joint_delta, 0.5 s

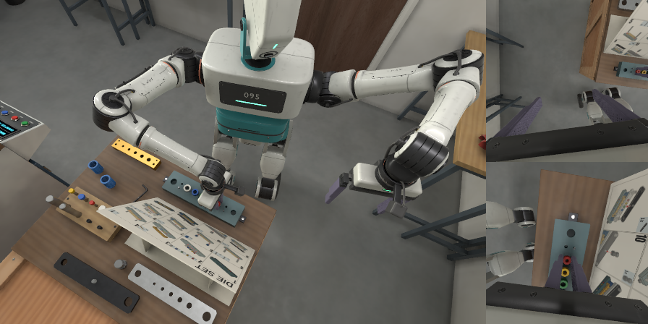R joints 107 20 -116 107 -80 67 7, 400 -62 41, -1 0 -100, 96 -27 0, 19. L joints -21 131 37 99 -51 92 -150, 407 330 298, 0 0 -100, 0 -100 0, 128. Torso joints 284. Base. Camera 678 58 910, -47 -6 -88, -19 98 4

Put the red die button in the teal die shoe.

R499500499500498499501510 B500500500
